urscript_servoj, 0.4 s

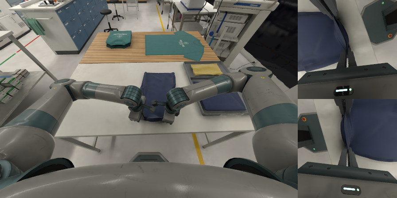R joints 75 32 -99 140 -118 88 35, 383 -98 838, 10 6 -99, 96 -26 8, 6. L joints 65 26 -87 135 -119 96 1, 394 40 839, 10 -11 -99, -96 26 -12, 7. Torso joints 700. Base. Head 0 54. Camera 127 0 1415, 58 0 -82, 0 -100 0
servoj([1.3158, 0.5581, -1.7333, 2.4488, -2.0556, 1.5345, 0.6097]) # right
rq_move(243) # right
servoj([1.1370, 0.4459, -1.5158, 2.3625, -2.0755, 1.6772, 0.0116]) # left
rq_move(242) # left
set_torso([0.700])
set_base([0.000, 0.000, 0.0000])
set_head([-0.0003, 0.9509])

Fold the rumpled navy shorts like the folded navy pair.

servoj([1.3357, 0.5594, -1.7167, 2.4381, -2.0222, 1.5326, 0.5944]) # right
servoj([1.1538, 0.4480, -1.4997, 2.3528, -2.0457, 1.6779, 0.0000]) # left
rq_move(243) # left
